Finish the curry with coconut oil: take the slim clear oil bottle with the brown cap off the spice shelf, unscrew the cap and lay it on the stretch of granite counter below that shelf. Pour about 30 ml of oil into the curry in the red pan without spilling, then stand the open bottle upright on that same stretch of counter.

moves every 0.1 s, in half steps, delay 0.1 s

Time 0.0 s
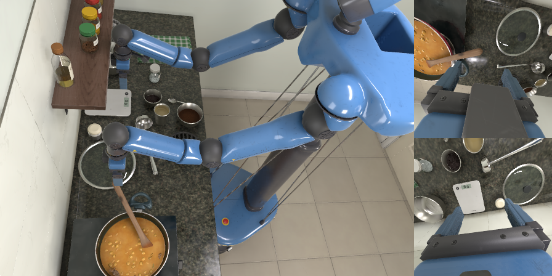C557 R461768485500600500509500400094e537734492 L471766377500600500491500600094e546733384

hold
R504502499500502500500 L497490502501502504500
R510508500500504500500 L493478508500502510500
R520518502500506500500 L488460514500504520500
R528528503500512500500 L482440522502508529500
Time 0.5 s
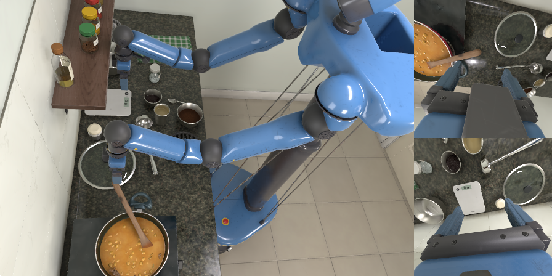C557 R463771485500600500506500400094e539736492 L469762379492600501493499600094e547734385

R536538505500522500500 L477428526503508533500
R544544504500530500500 L474422528501508534500
R546546504500534500500 L475422532501510534500
R546548504500536500500 L473424537503510536500
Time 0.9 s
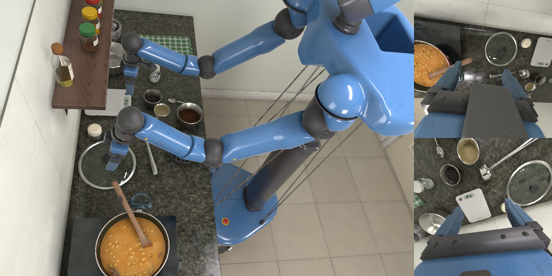C557 R472780486500600500485500401094e548746493 L463745385466594504501496600094e548736387

R542544505500538500500 L469426542503508536500
R536538505500538500500 L466426547503508536500
R527528502500536500500 L465426553503510536500
R516516501500536500500 L464426558503510536500
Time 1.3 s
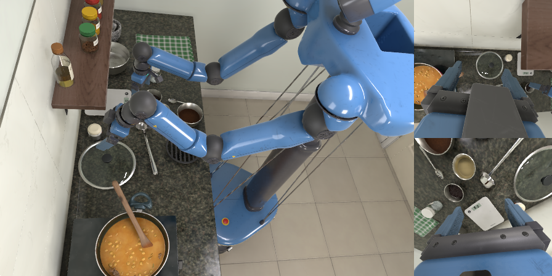C557 R480788486500600500457500410094e556754493 L456728396442581509509496600094e548736391

R508508501500536500500 L462428568503508536500
R503502500500536500500 L458430573503508536500
R500500500500536500500 L457434582503510536500
R500500500500536500500 L456440587503508533500
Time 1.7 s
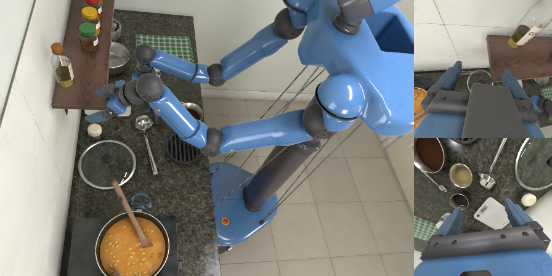C557 R481790486500600500434500425094e557754493 L447713412423562515517497599094e547734398

R500500500500536500500 L458448586502508532500
R500498500500536500500 L461454584501508527500
R500498500500532500500 L468466570502504522500
R500498500500526500500 L478478550502502516500
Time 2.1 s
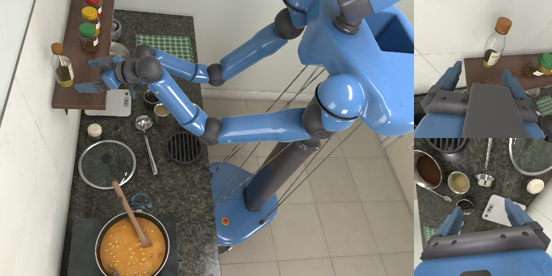C557 R481790487500600500415500448094e557754493 L438702432413544520522500598094e546731407

R500500500500516500500 L487488528502502509500
hold
hold
hold
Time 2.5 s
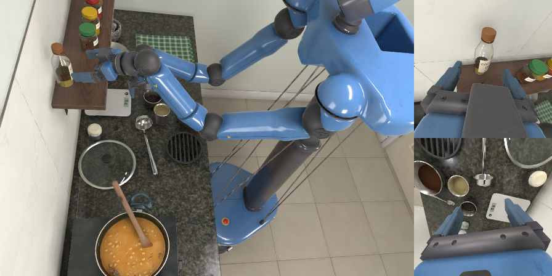C557 R481790487500600500412500452094e557754493 L437701434412542521523500597094e546730408

hold
L488506504
L471514508
L450524511
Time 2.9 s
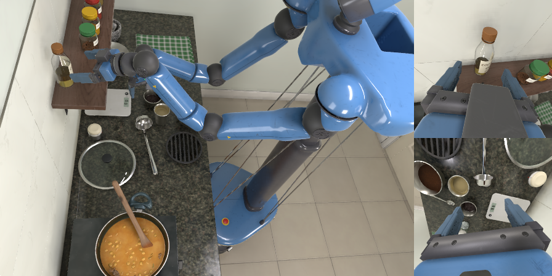C557 R481790486500600500412500452094e557754493 L434703435412542521523500597094e545729409

L435532515500500500494
L433532514
L437530514
L453522511500500500494
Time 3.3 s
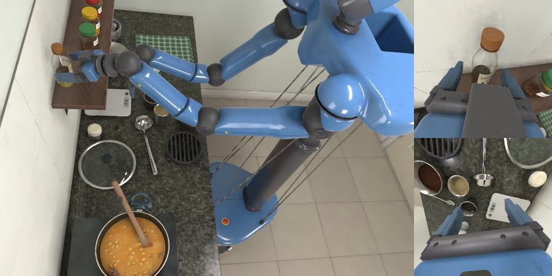C557 R481790486500600501412500452094e557754493 L419710438412542521523500597088e541720410

R503498500 L471514508
L487506503500500500494
hold
L493504501500502500495
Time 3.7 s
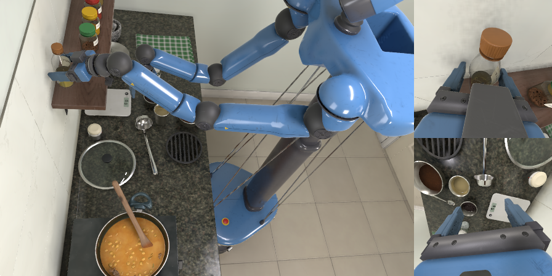C557 R482789486500600501412500452094e557754493 L416711439412542520522500598076e539716410

hold
L496504501500500500494
hold
L496500501500502500494
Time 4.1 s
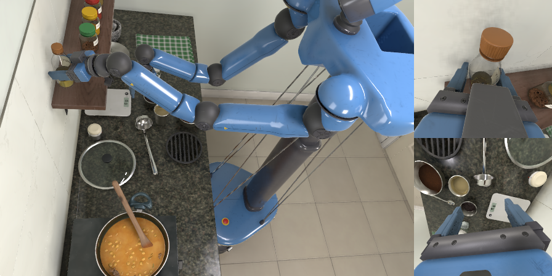C557 R481789487500600500412500452094e557754493 L415712439411542520522500598059e539717410

hold
L497502500500502500494
hold
L498502501499500498494
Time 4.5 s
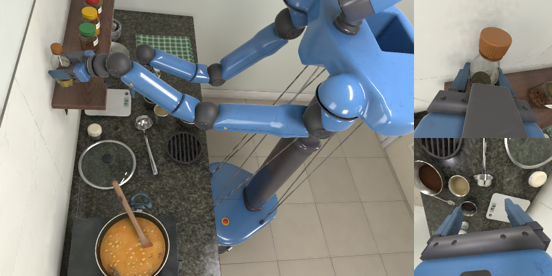C557 R481789486500600500412500452094e557754493 L415712439411542521523500597056e539717410

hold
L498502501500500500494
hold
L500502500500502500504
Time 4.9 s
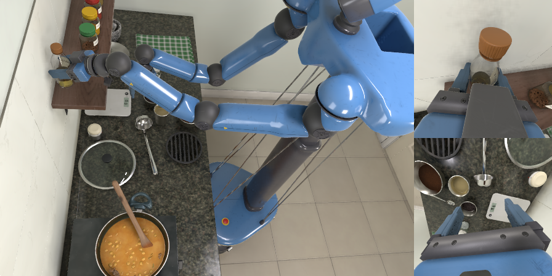C557 R481789486500600500412500452094e557754493 L415712439411542520522500597054e539716410

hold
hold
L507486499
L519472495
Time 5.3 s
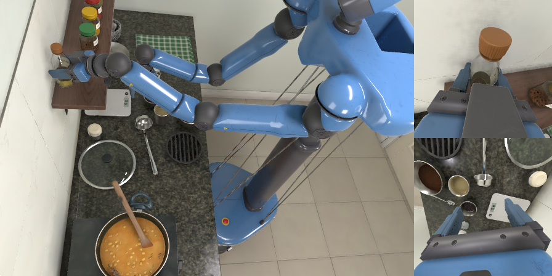C557 R481790487500600500412500452094e557754493 L416711439412542521523500597054e539717410

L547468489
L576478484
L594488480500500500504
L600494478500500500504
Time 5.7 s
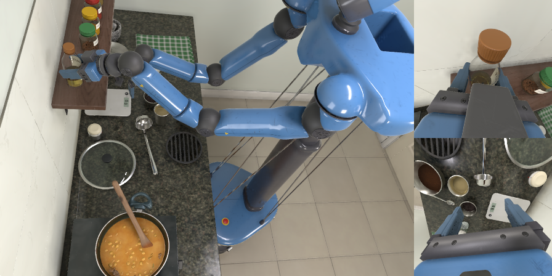C557 R481790487500600500412500452094e557754493 L430707436412542521523500597059e545728409

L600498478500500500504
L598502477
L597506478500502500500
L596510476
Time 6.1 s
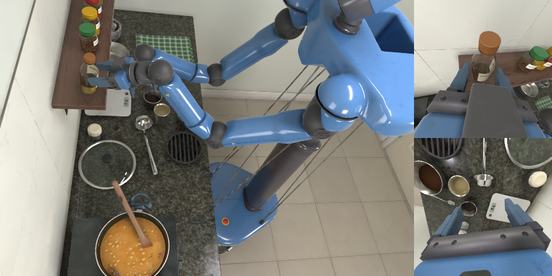C557 R481790487500600500412500452094e557754493 L455707430412542522524500597055e555742406

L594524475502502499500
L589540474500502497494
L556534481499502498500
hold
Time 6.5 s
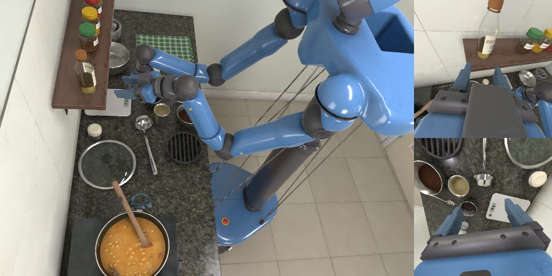C557 R481789486500600500412500452094e557754493 L470713425412542523525500597053e567753402

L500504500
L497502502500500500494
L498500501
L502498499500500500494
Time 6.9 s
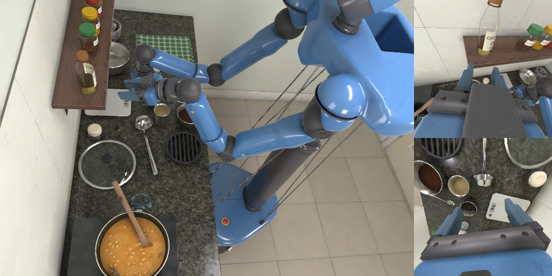C557 R481790487500600500412500452094e557754493 L469714425412542523525500597042e567753402

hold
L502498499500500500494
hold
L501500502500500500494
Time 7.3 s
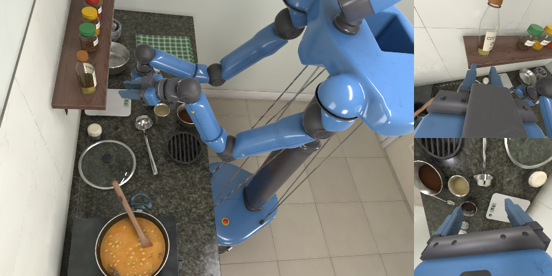C557 R481789486500600501412500452094e557754493 L469713425412542523525500597030e567753402

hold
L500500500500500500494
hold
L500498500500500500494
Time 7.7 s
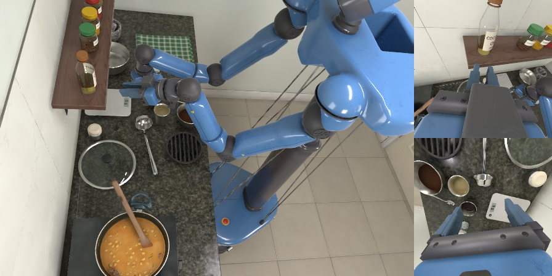C557 R481790487500600500412500452094e557754493 L469714425412542523525500597018e567753402

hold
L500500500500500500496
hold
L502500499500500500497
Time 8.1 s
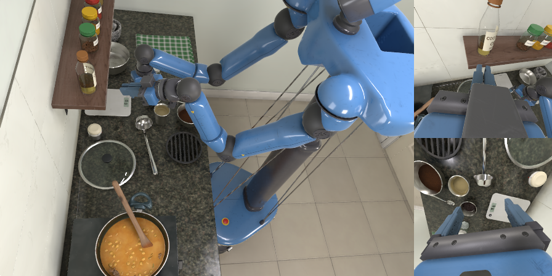C557 R481790487500600500412500452094e557754493 L469714425412542523525500597000e567753402

hold
L500498500500500500540
L494498502500500500540
L488498504500500500540
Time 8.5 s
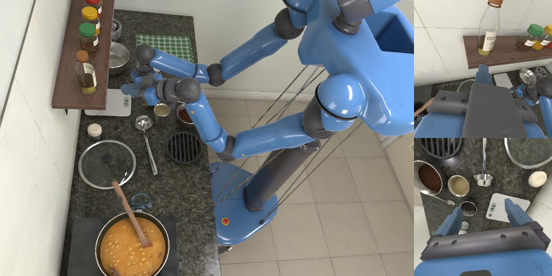C557 R481789487500600500412500452094e557754493 L469713425412542523525500597000e566753402

L484498505500500500540
L479500506500500500540
L475500507500500500540
L473498508500500500540
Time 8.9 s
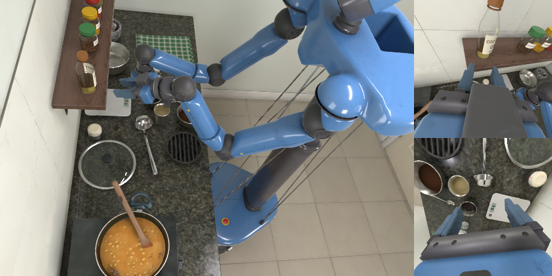C557 R481790487500600500412500452094e557754493 L464713427412542523525500597054e564751403

L472496509500500500540
L469498509
L466498509
L465496510
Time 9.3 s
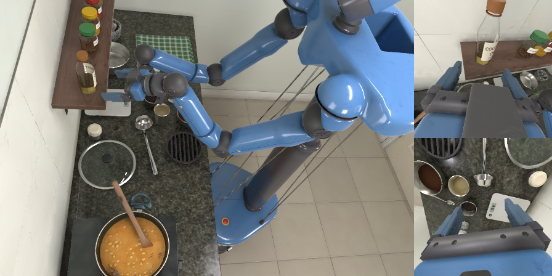C557 R481789487500600500412500452094e557754493 L456713429413543523525500597094e560748404

L461496512
L457498513
L453496514
L450496514
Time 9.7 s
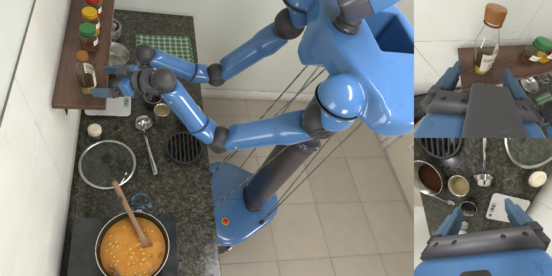C557 R481790487500600501412500452094e557754493 L447713431413543523525500597094e555742405

L451496512
L454496513501500502494
L463496511
L472498507
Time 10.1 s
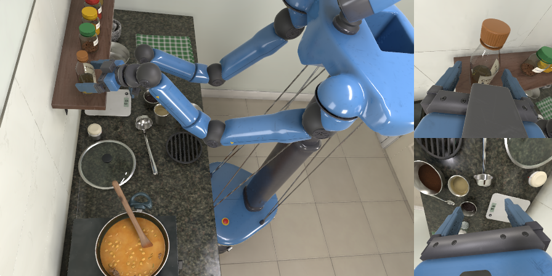C557 R481790487500600500412500452094e557754493 L436712435412542523525499597088e550736407

L482498504
L490498503498500501494
hold
L500500500500500500494
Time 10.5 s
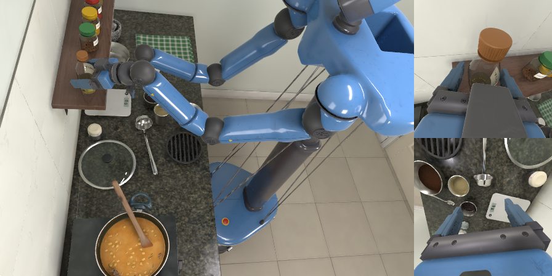C557 R481790487500600500412500452094e557754493 L434712435412542523525500597082e549734407

hold
L502500499500500500494
hold
L500500500500500500494
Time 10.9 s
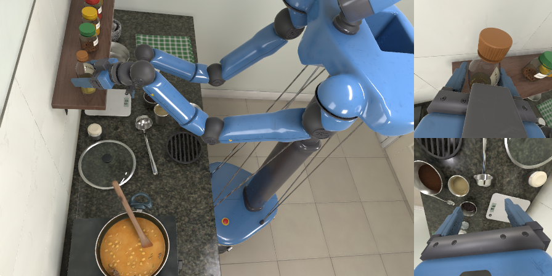C557 R481790487500600500412500452094e557754493 L434712435412542523525500597070e549734407

hold
L501498502500500500494
hold
L503498500500500500494
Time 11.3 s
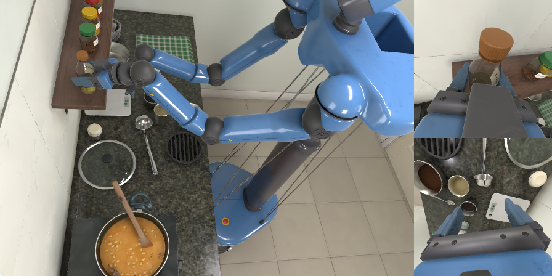C557 R481790487500600500412500452094e557754493 L434712435412542523525500597059e549734407

L502498499
L500498500500500500494
hold
L502498499500500500494
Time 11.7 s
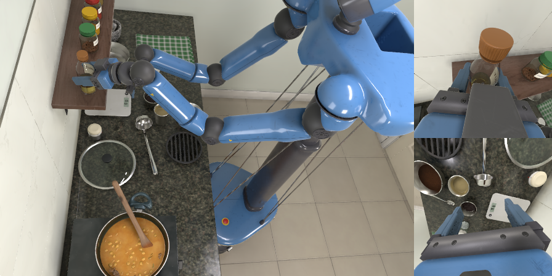C557 R481790487500600500412500452094e557754493 L434712435412542523525500597055e549734407

hold
hold
L501498502500500500504
hold
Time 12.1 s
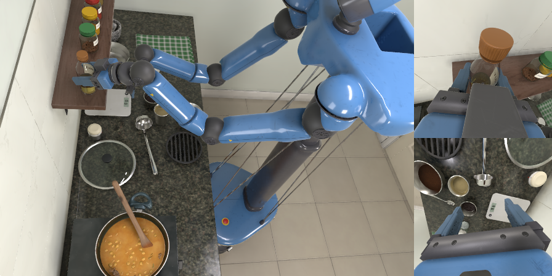C557 R481790487500600500412500452094e557754493 L434712435412542523525500597055e549734407

hold
L503496500
hold
hold
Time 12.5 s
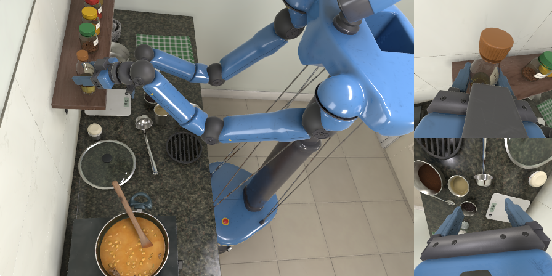C557 R481790487500600500412500452094e557754493 L434712435412542523525500597055e548734407

L509482498
L522468496
L551472488
L578482480500502500500
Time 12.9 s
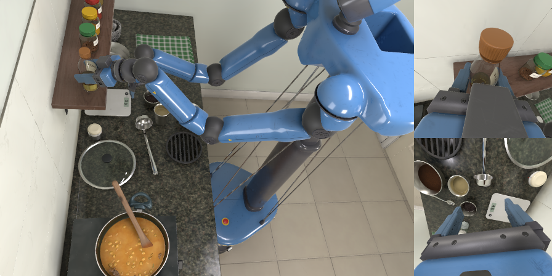C557 R481790487500600500412500452094e557754493 L439707434412542523525500597055e550735407

L594492475
L600500473
L598516472500502500500
L592532472
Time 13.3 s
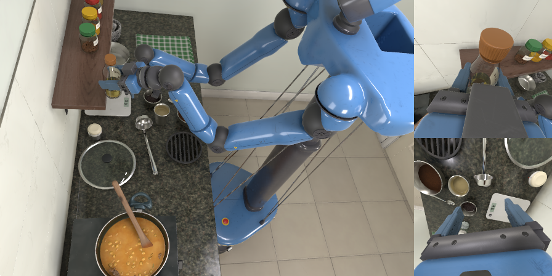C557 R481789486500600500412500452094e557754493 L461708428413542524527500596055e559747404

L579552471500502500500
L566570471500504500500
L549586475500504500500
R500498497 L533594477500504500500
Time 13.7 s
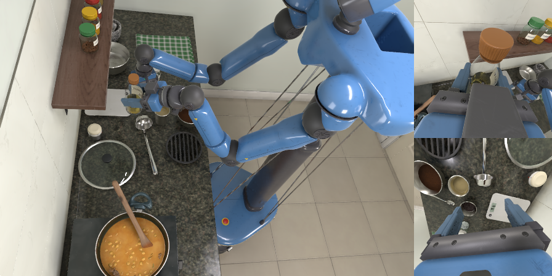C557 R481790487500600500412500452094e557754493 L475723422413542526529500596055e576760398

R496496482500504500500 L518598478500504500500
R495494464500508500500 L511600481
R490490439500512500500 L508602481500504500500
R487484419500518500493 L508602481
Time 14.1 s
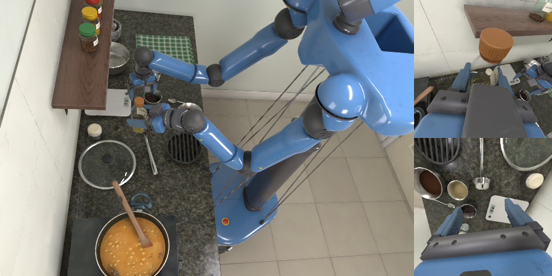C557 R479788476500600500409500458094e555752490 L478748417414542529532500595055e593768394

R489480407500522500500 L510600480500504500500
R492480402500522500486 L511600481
R497480401498522501500 L509600483500504500500
R499478402498522501493 L509600483499504498500
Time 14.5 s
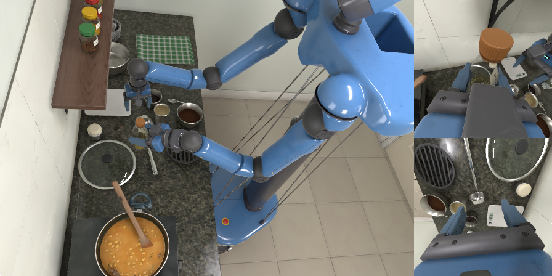C557 R477784454500600500403500475074e551747480 L480771413415542532535500594055e605771392

R503478404500522500500 L509598483499504498500
R506476404500524500493 L509598483500504500500
R511476403498524501500 L509596483
R515476402498524501493 L509586483500502500500
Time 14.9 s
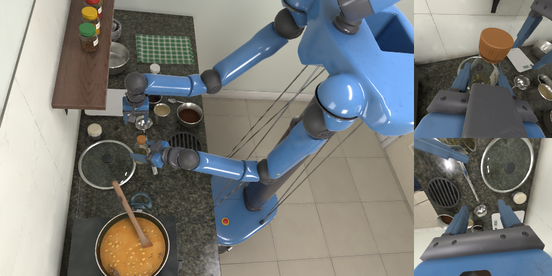C557 R479779435500600500400500491066e549740469 L482790410416542534537500593055e611771391

R522476404500524500500 L507564487
R526474406500524500493 L505542491500502500500
R528476412498524501500 L503520498
R528478422498522501500
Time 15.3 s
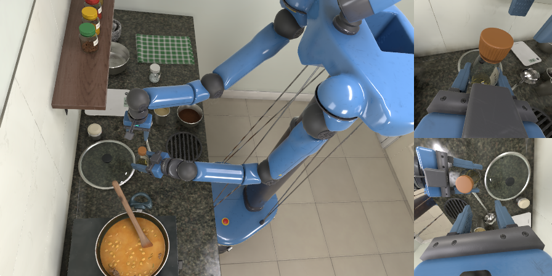C557 R485773412500600501401500512052e549733457 L483801407416542535538500592055e612772391

R524482443500516500500
R517486464500510500500
R509494483
R502498496497502500500
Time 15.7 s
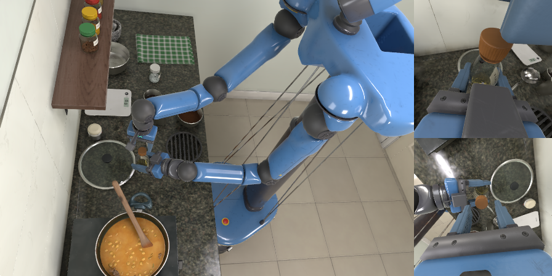C557 R488771405500600501402500518052e550730452 L483800407416542535539500592055e612772391

hold
R501500502500500500500
hold
hold
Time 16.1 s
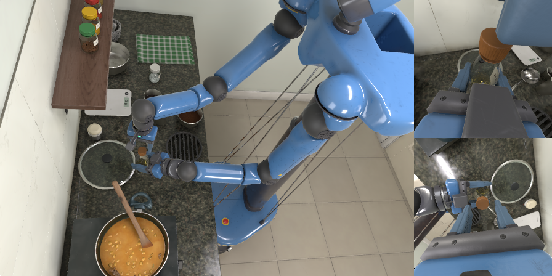C557 R488771405500600500402500519052e550730452 L482800408416542535539500592055e612772391

R500498500
hold
L500500500
hold
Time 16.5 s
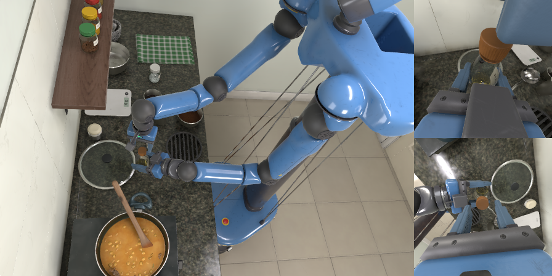C557 R488771405500600500402500518052e550730452 L482801407416542535539500592055e612772391

hold
L502498499
hold
R503508500
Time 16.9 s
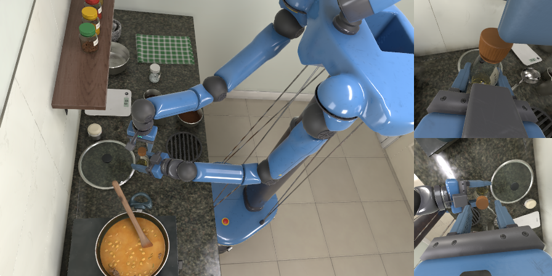C557 R487771405500600500402500518052e550730452 L482800407416542535539500592055e612772390

R506524501
R507536502500500500493
R504538502
R503528500
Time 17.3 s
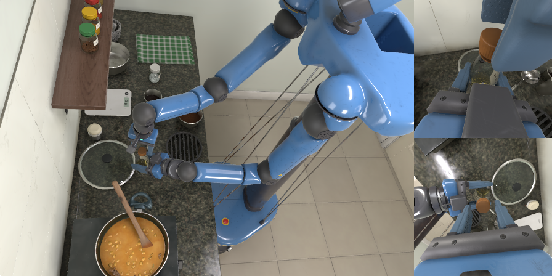C557 R488778406500600500402500518048e551733453 L483800407416542535539500592055e612772390

hold
hold
R500500500500500500460
R500500500500500500460
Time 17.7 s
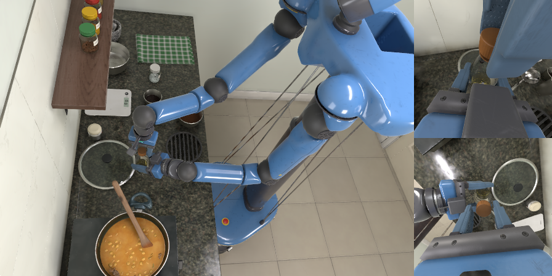C557 R488780405500600500402500518031e552733453 L483801407416542535539500592055e612772390

R501498502500500500469
hold
hold
hold
